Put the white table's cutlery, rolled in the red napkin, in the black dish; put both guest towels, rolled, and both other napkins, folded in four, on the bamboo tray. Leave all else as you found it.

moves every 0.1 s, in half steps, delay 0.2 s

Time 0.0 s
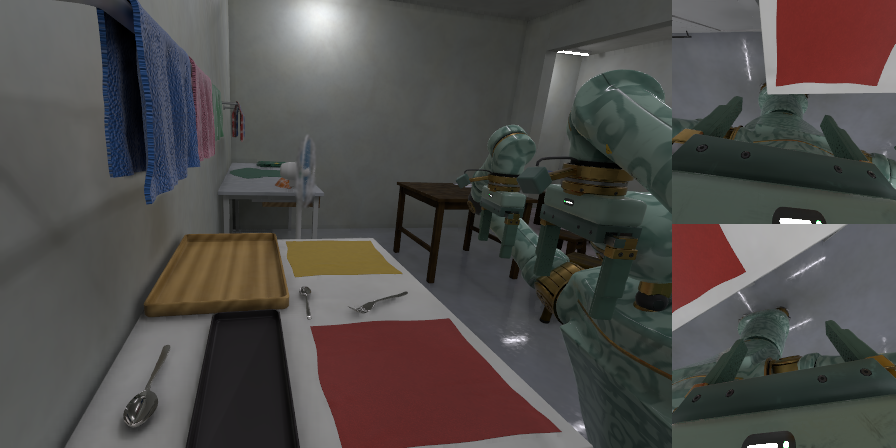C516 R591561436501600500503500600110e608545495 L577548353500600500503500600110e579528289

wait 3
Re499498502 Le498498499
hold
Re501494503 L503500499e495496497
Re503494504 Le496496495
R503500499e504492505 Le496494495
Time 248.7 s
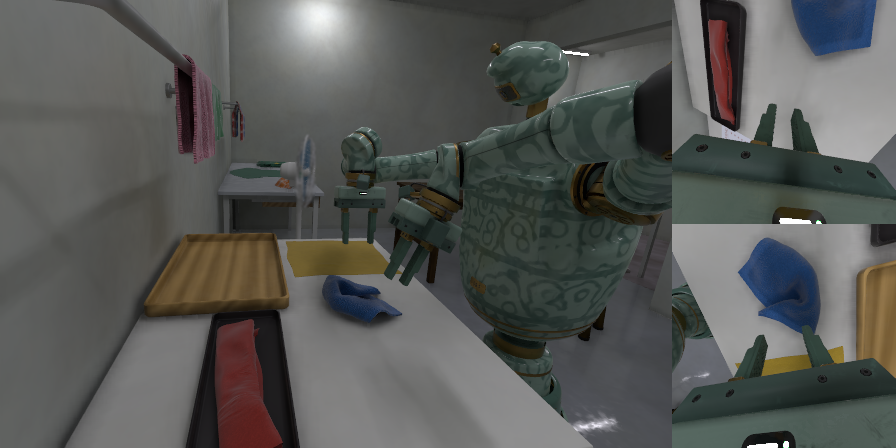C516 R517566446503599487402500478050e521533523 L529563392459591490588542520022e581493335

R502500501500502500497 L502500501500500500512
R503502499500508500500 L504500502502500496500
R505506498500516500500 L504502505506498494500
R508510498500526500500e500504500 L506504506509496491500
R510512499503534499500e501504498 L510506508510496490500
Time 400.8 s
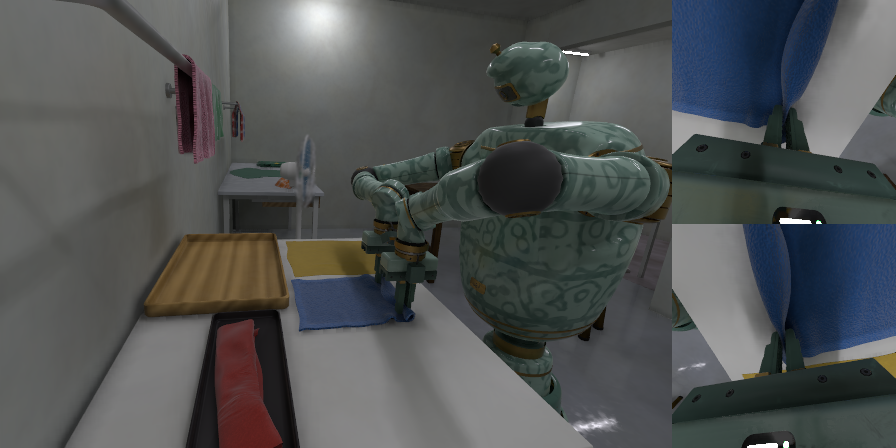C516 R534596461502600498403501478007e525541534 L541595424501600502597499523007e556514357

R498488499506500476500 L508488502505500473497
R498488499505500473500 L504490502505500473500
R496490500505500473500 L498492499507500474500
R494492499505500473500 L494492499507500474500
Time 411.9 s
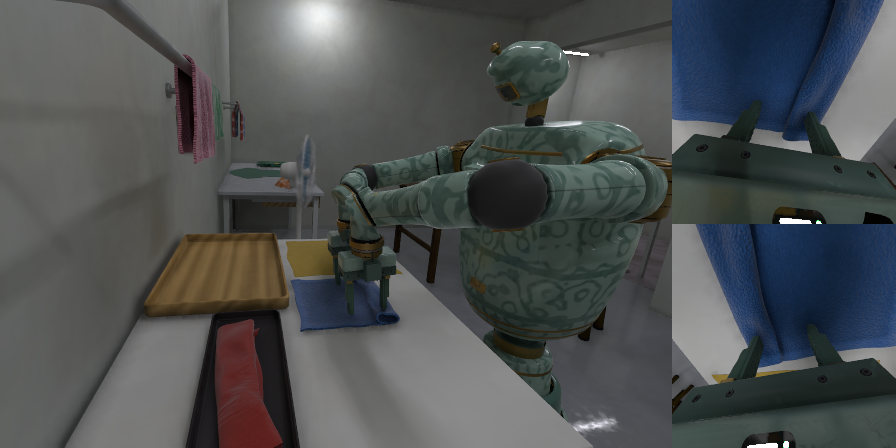C516 R515594454509600500403509478062e523539525 L520594420508600504597491522062e554519360

R483500498 L484500496
R483498498 L484498496
R484498496 L484498496
R484498496 L486500497
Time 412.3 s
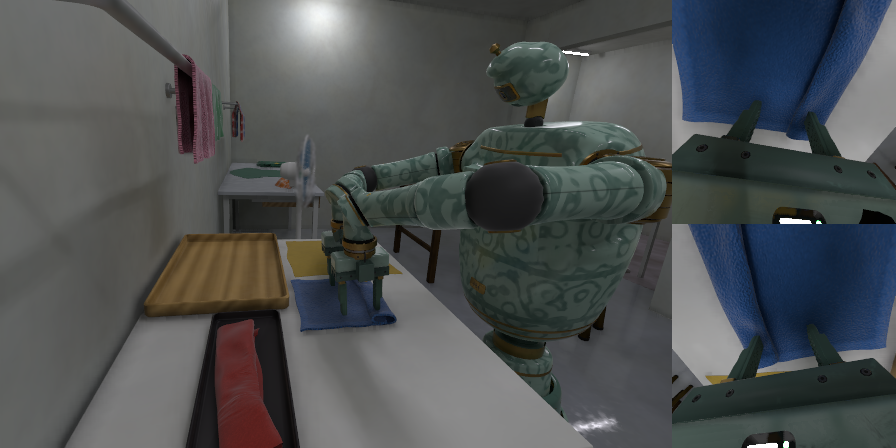C516 R511594453509600500403509478062e523540523 L516593419508600504597491523062e554520361

R484498496 L486500497
R488498498 L488498498
R492498498 L489498499
hold
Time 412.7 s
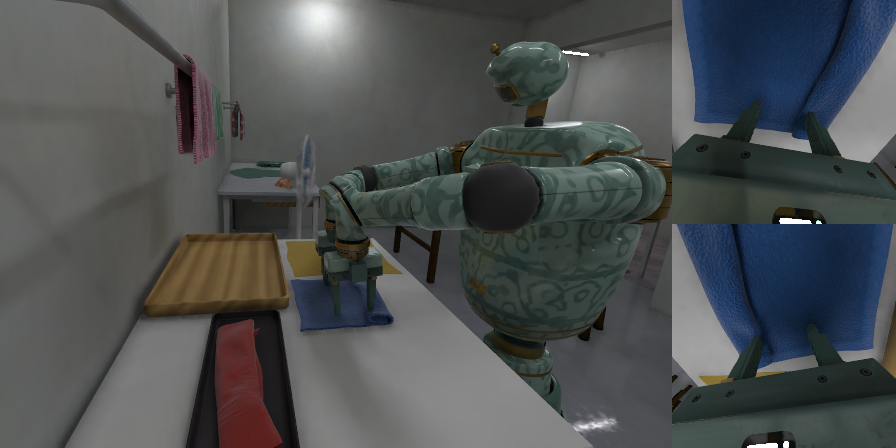C516 R507594452509600500403509478062e522540522 L513593419508600504597491522062e553521362

R500500500
hold
hold
R504488500499500502493 L504488500499500502493
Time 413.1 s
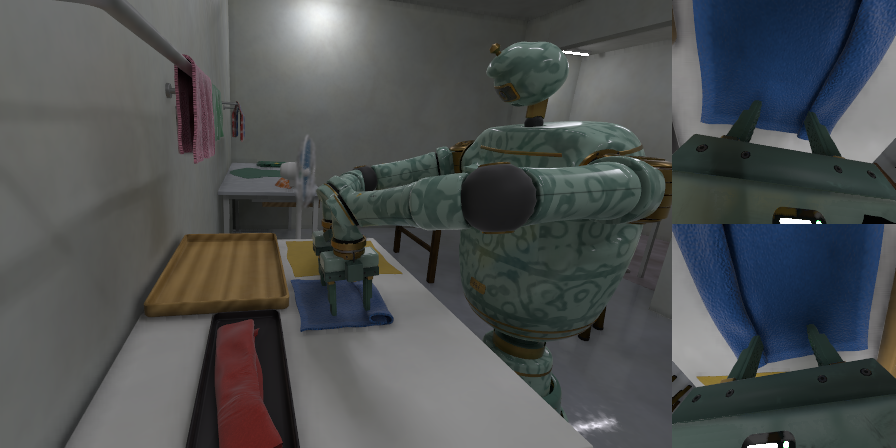C516 R506594452509600500403509478062e522540521 L512593418508600504597491522062e553521363

R511476504500500504500 L511478501498500504500
R524472506500500504500 L523472504499500506496
R535474508500500504497 L535472508499500506500
R544482508500500504500 L544480511500500504500
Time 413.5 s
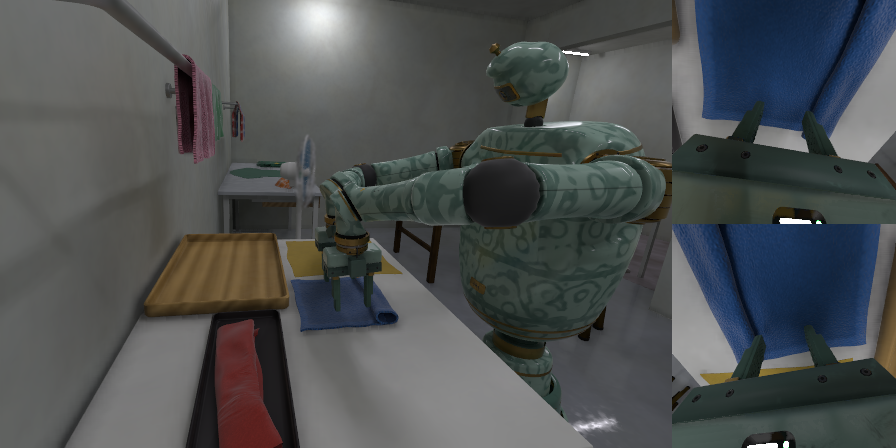C516 R509590452507600500403506478055e522537523 L514590419505600503597494523052e554518361

R552492510498500504500 L551492512
R555496512498500504500 L554496514499500502500
R555496512 L554496514498500504500
R555498512499500502500 L553498511
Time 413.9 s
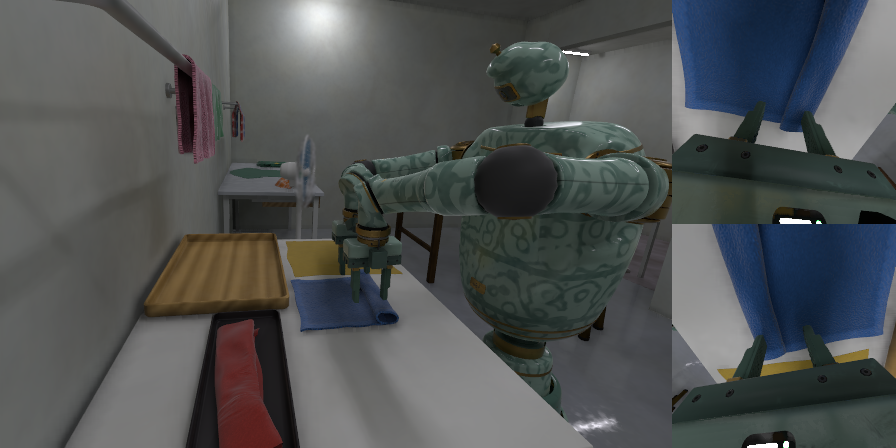C516 R519588455503600499402502478052e522535528 L525587421502600502597497523052e556514358

R553500511 L553502511499500502500
R553502511499500502500 L555502512
R553504511 L554504514
R544504511e504508502 L544504511500500500500
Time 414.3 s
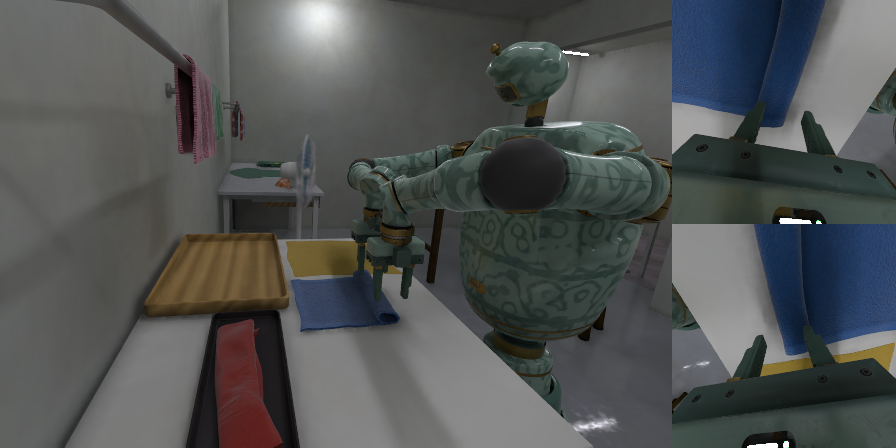C516 R531588457501600498402500478052e523534531 L536587424500600501597500523052e556512356

R531502506 L530502507
R517502502 L516500504
R506500501
R502500501502500501500
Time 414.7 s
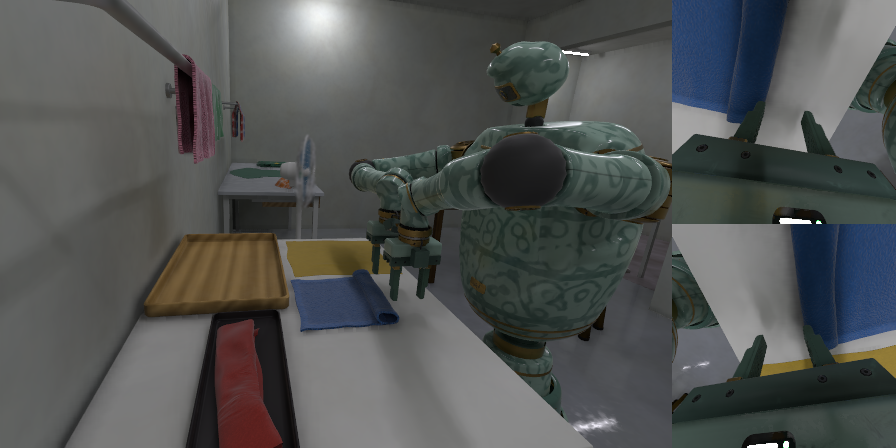C516 R538589459501600498402500478052e523536531 L543588426500600501597500523052e556511357

hold
hold
R502504501500500500493 L502506501501500503493
R502510501 L504512502
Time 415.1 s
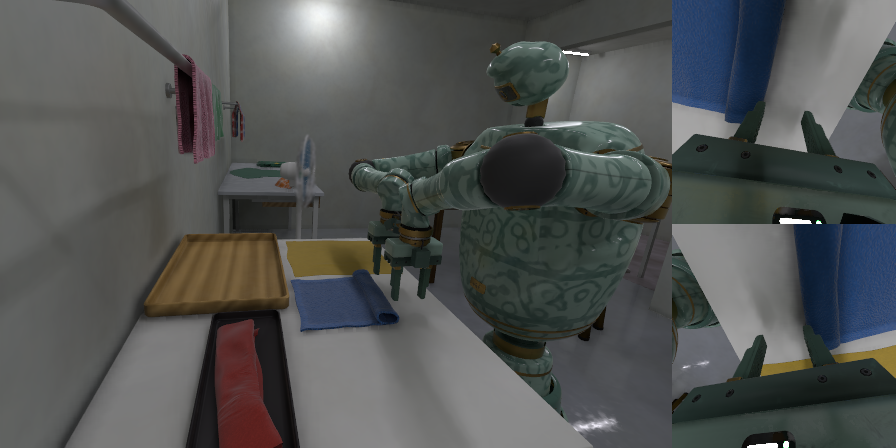C516 R538589459500600499402500478052e523535531 L543588426500600501597500523052e556511357

R502516501500500500497 L503516499500500500495
R498518499 L499518497
R494514499 L494514499
R488508498 L488508498
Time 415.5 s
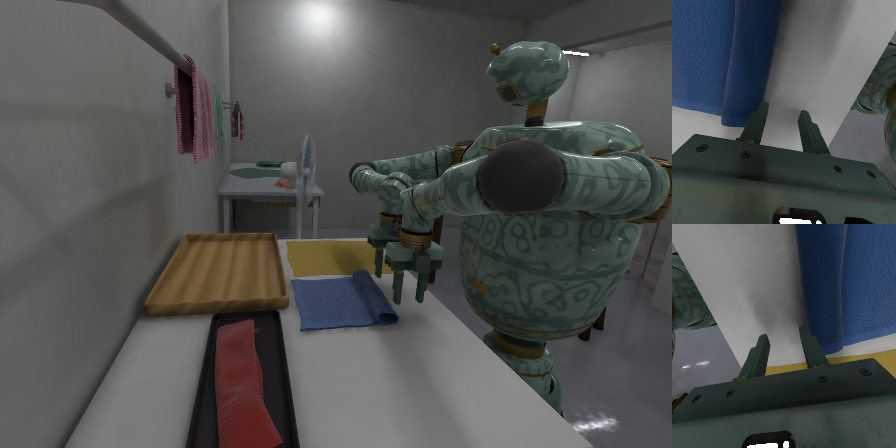C516 R538592459500600499402500478042e524538531 L543592426499600502597500523042e556514357

R482504495 L482502495
R480500496 L481500494
R480498496 L480500496
R480500496 L480498496
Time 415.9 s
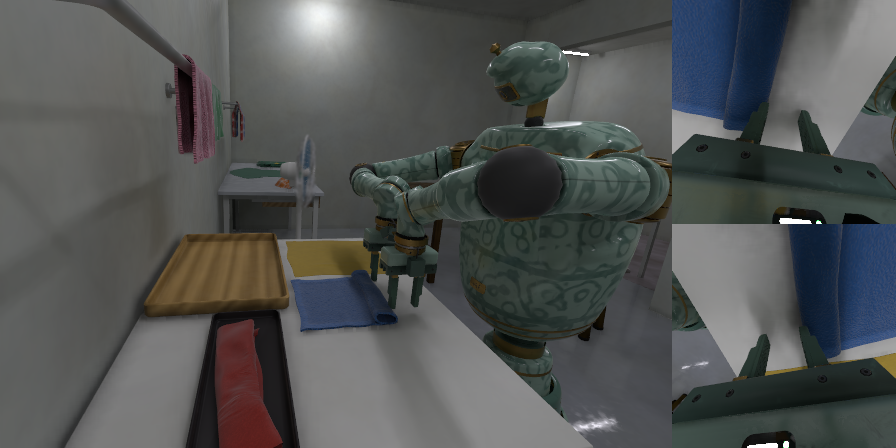C516 R534593458501600499402500478042e524539531 L540593425499600502597500523042e556515357

R480500496 L480498496
R480498496 L480500496
R478498495 L478500495
R478498495 L478498495
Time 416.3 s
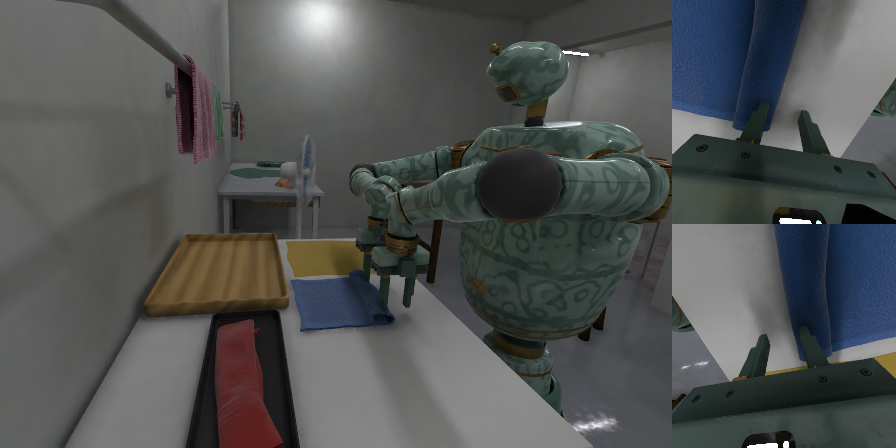C516 R530593457501600499402500478042e524538530 L535593424499600502597500523042e556516357

R480498496 L480498496
R480498496 L480498496
R480500496 L480500496
R480500496 L480500496
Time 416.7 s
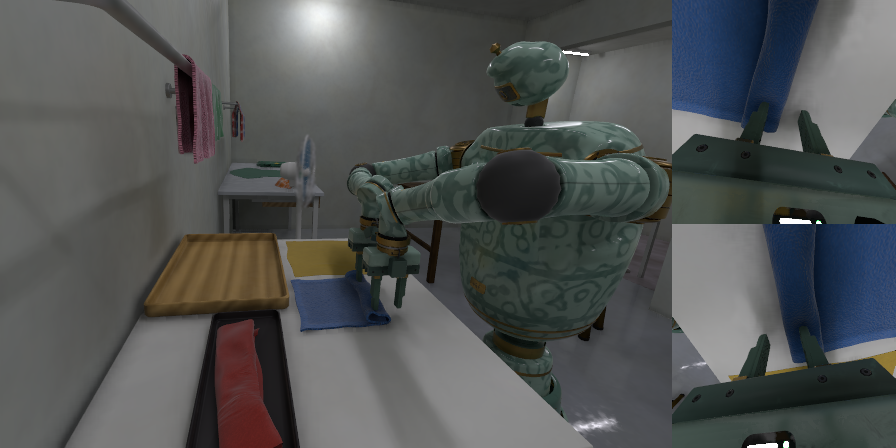C516 R525593456500600498402500478042e523538530 L530593423500600502597500523042e556516357

R480498496 L480498496
R480498496 L478498495
R480498496 L478498495
R480498496 L481498494
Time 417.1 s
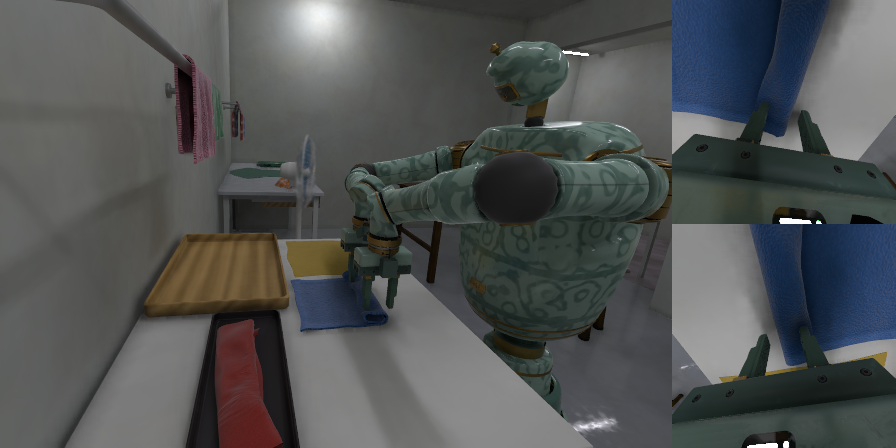C516 R520593455500600499402500478042e523538528 L525592422499600502597500523042e555517358

R480498496e501508494 L481498494
R480498496 L480498496
R484498496 L483498498
R488498498 L489498499
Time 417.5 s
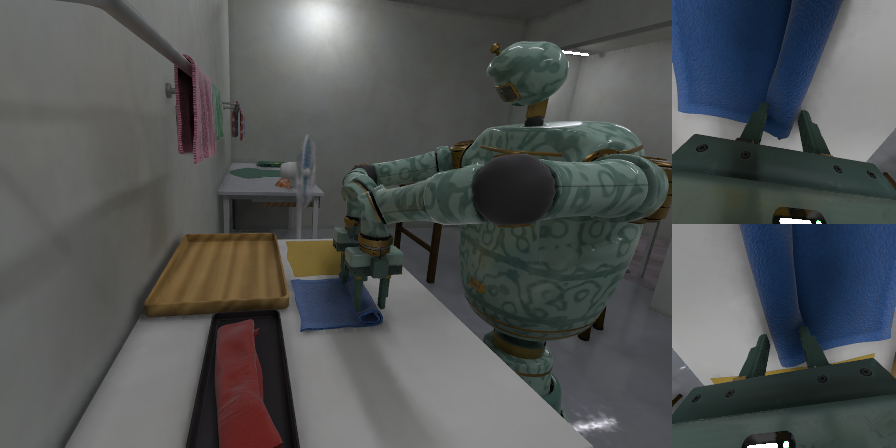C516 R516593454501600498402500478042e523539527 L521592420499600502597500523042e555517358

L496498500
hold
hold
R496498498 L496500498
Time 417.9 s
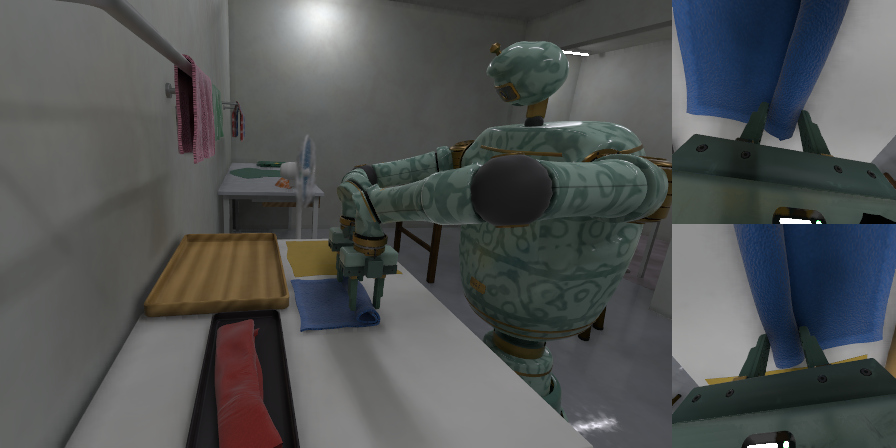C516 R514593454500600498402500478042e523539527 L519592420499600502597500523042e555518359

R490498497 L492498498
R486496497 L488496498
R483496498 L484496496
R481496497 L482498495
R481498494 L481498494
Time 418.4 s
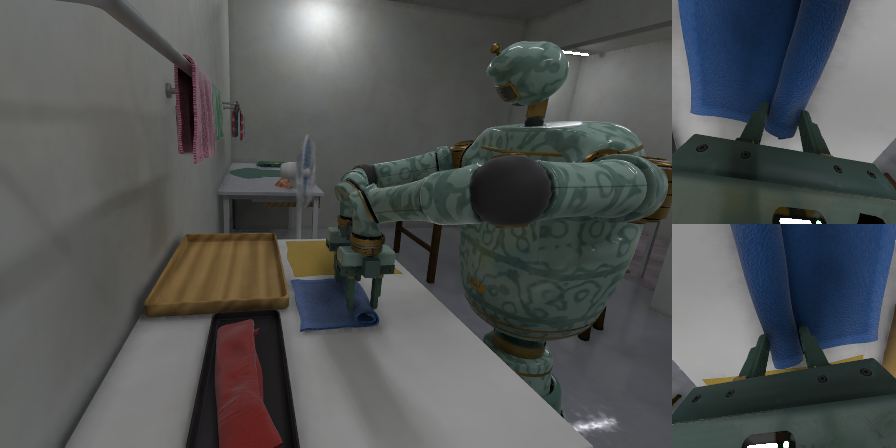C516 R511592453500600498402500478042e523539526 L517592420499600502597500523042e555518359

R480498496 L480498496
R480498496 L481498497
R480498496 L481498497
R480500496 L480498496
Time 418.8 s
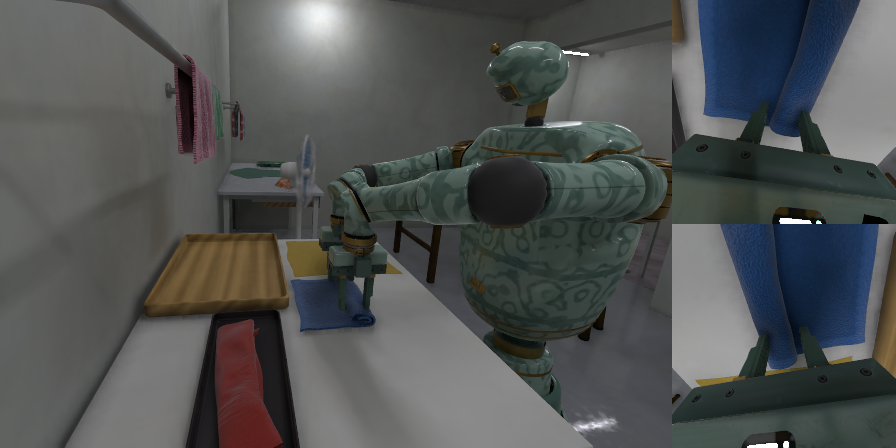C516 R507592452501600498402500478042e522539524 L512591418499600502597500523042e554519361

R481500497 L480500496
R481500497 L482500495
R480498496 L482498495
R481498494 L480498496
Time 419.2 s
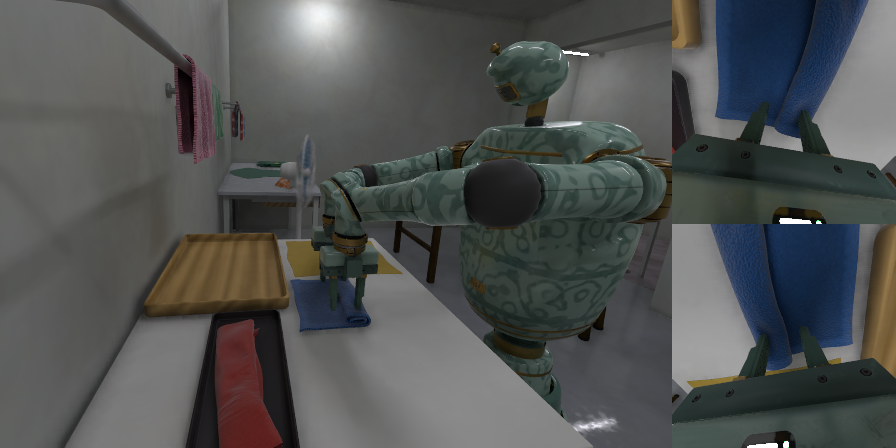C516 R502592451501600498402500478042e522539521 L508592418500600502597500523042e553519362

R482500495 L480500496
R481500497 L482500495
R480498496500500500500 L482500495
R480498496 L481500497
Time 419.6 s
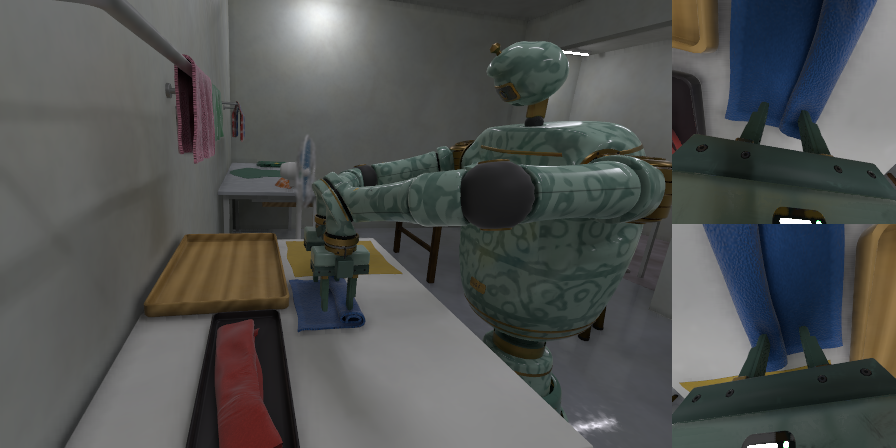C516 R498592450500600498402500478042e522539519 L504591416500600502597500523042e552520364

R481500497 L481498497
R481500497 L481498497
R486498497 L484498496
R490498497 L490500497
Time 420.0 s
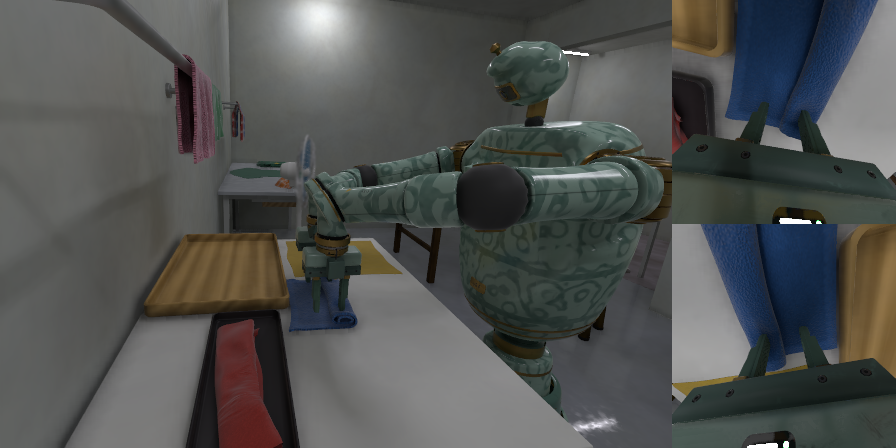C516 R493592449501600498402500478042e522538516 L499591416499600502597500523042e551521366

L496500500
R498500499 L498498499
hold
hold
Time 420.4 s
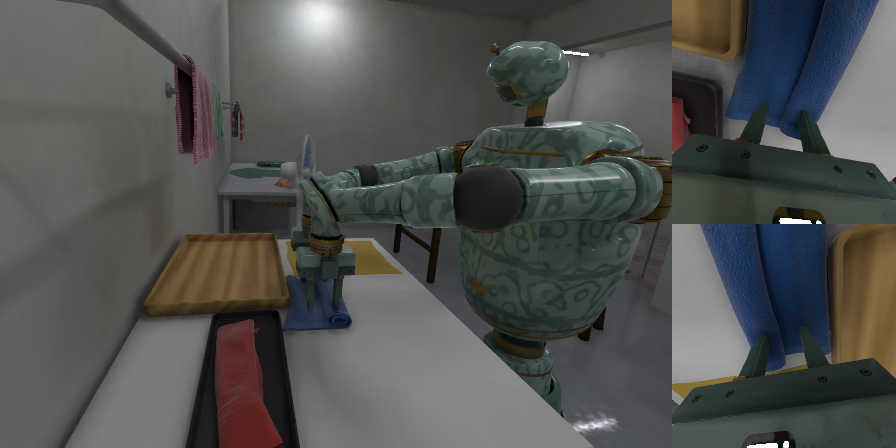C516 R491592448501600498402500478042e522538515 L497591415499600502597500523042e551522367

L502500501
R502496501 L502498501
R502488501 L502490501
R500478500 L500480500
R500474500 L500476500
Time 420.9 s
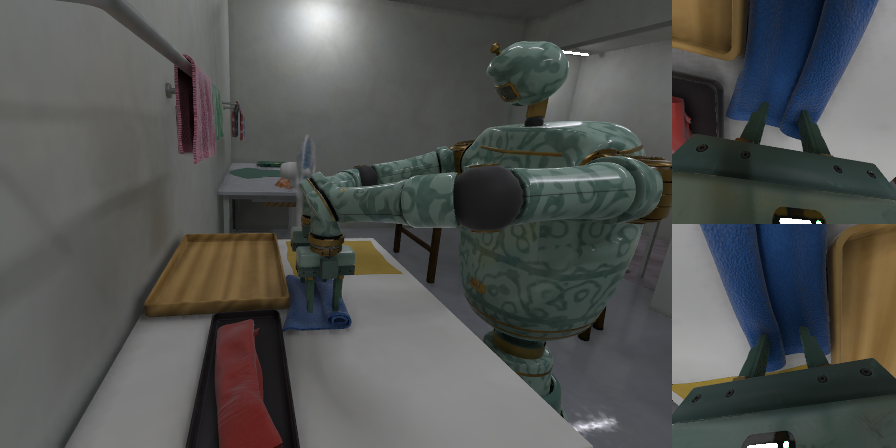C516 R491592448501600498402500478042e522538515 L497591415499600502597500523042e551521367

R502474501 L500476500
R502484501 L503484499
hold
hold
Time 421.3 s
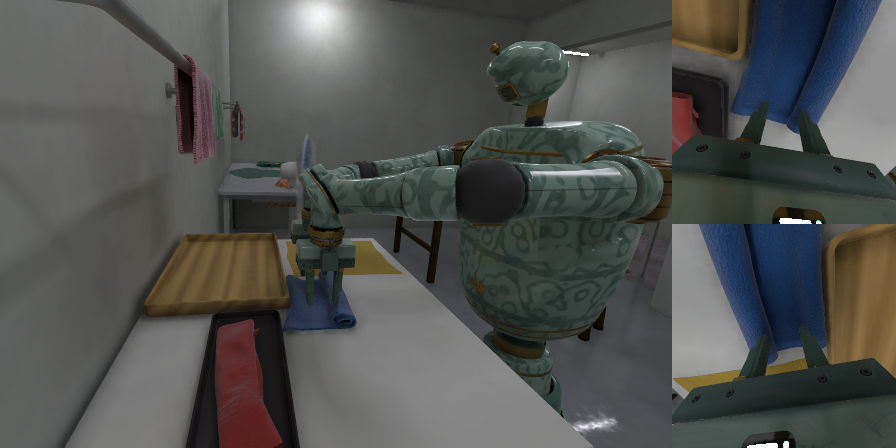C516 R491587448500600498402500478042e521535516 L497586415499600502597500523042e551519366

hold
hold
hold
hold
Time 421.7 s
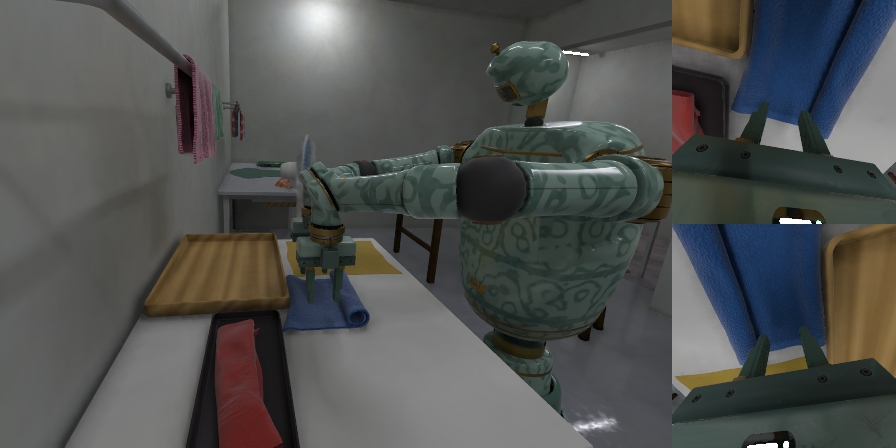C516 R491587448500600498402500478042e521535515 L497586415499600502597500523042e551519366

hold
hold
hold
hold
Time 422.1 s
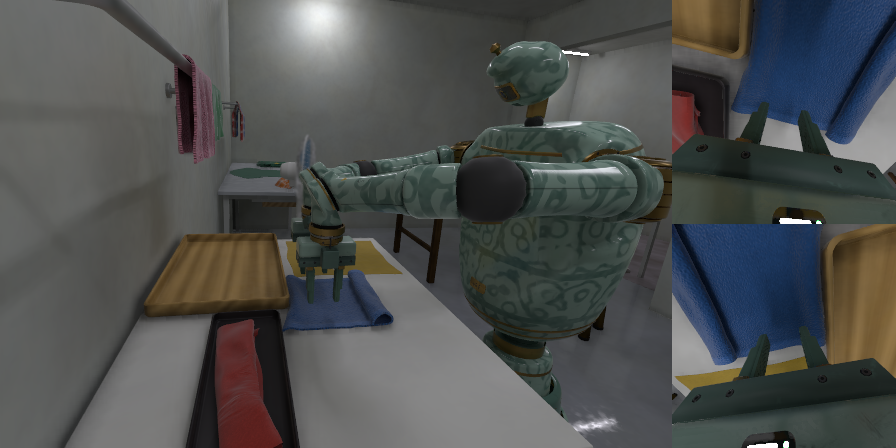C516 R491587448500600498402500478042e521535515 L497586415499600502597500523042e551519366

hold
hold
R508500502500500500540 L508500502498500499540e499492502
R516500504500500500540 L516502504499500497540e502490496
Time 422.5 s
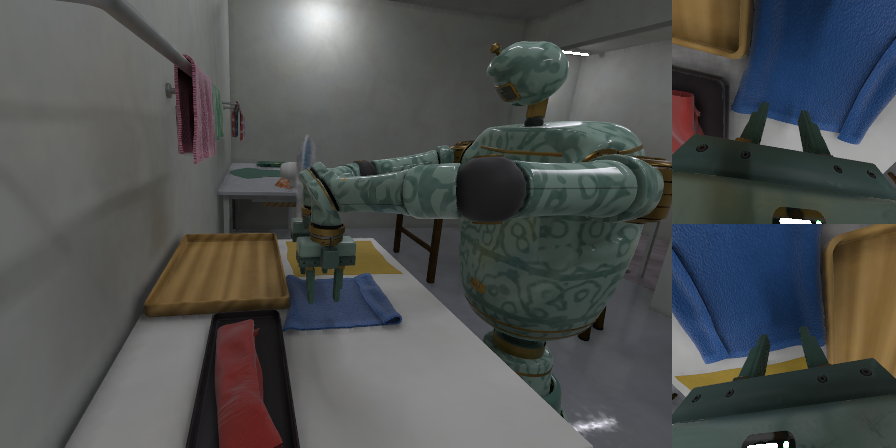C516 R491587448500600498402500478042e521535515 L497586415499600502597500523042e551519366

R524502506501500498536 L526502507501500498526
R528504506 L531504506
R525508504499500497500 L529508505501500498500
R520514504499500497500 L522512505
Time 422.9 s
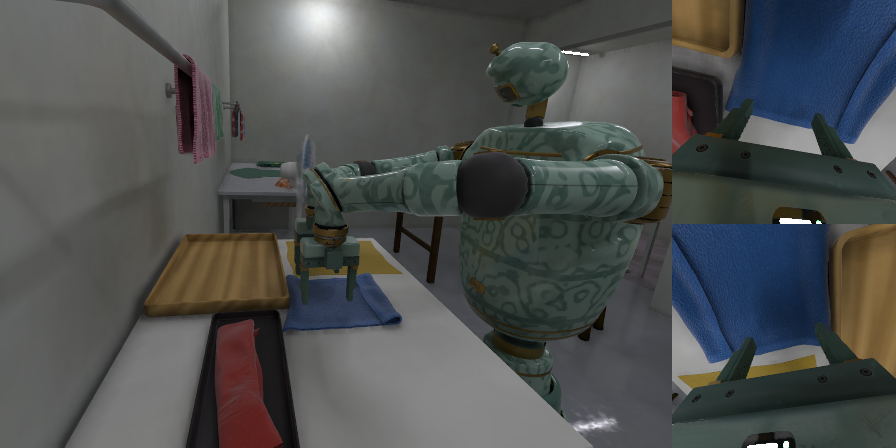C516 R495587449501600499403501478086e521535518 L501587416500600502597499523086e552517365

R512520502 L513520505
R506524501501500498500 L506524501499500497500
R502526501 L503526499
R502528501501500498500 L502526501501500498500
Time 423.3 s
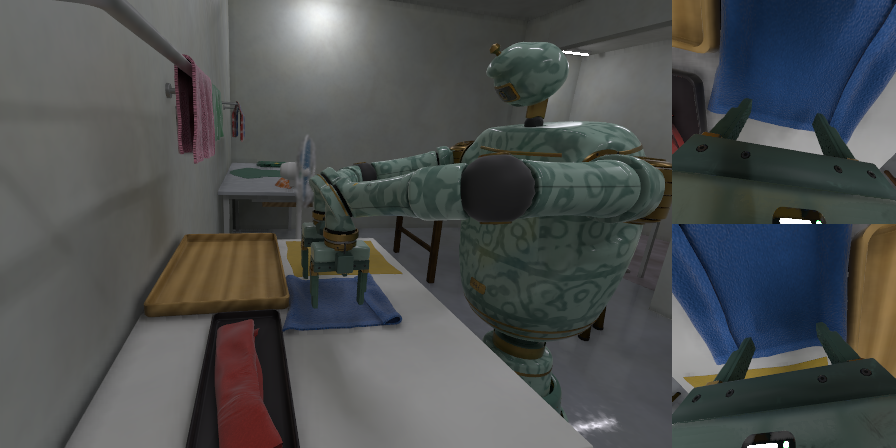C516 R498591450502600498403502478086e522538519 L505591417501600502597498523086e552519364

R502522501 L502520501
R500514500 L500514500
R501506498 L500506500
R503502499
